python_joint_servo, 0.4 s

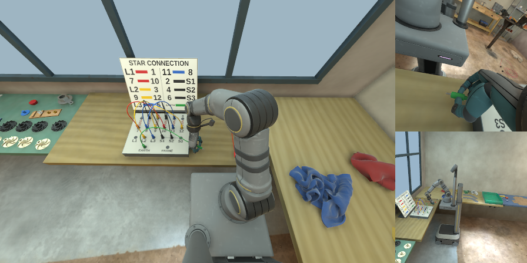R joints -17 26 11 112 10 70 -121, 302 150 50, 2 -34 -94, -86 48 -19, 2, tips 13 26 91, 16 45 93, 5 38 53. Torso joints 525. Base. Head 0 57. Camera 10 159 663, 54 0 -84, 0 -100 0
arm.servo_j([-0.300, 0.448, 0.199, 1.953, 0.183, 1.214, -2.117])
arm.gripper.move(0.002)
arm.move_thumb(0.013, 0.026, 0.091)
arm.move_index(0.016, 0.045, 0.093)
arm.move_middle(0.005, 0.038, 0.053)
torso.move(0.525)
base.move(0.000, 0.000, 0.000)
head.move(-0.002, 0.999)

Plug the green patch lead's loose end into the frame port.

arm.servo_j([-0.487, 0.162, 0.335, 2.211, 0.285, 0.906, -1.767])
arm.gripper.move(0.000)
arm.move_thumb(0.016, 0.041, 0.084)
arm.move_index(0.019, 0.030, 0.082)
head.move(-0.003, 0.999)
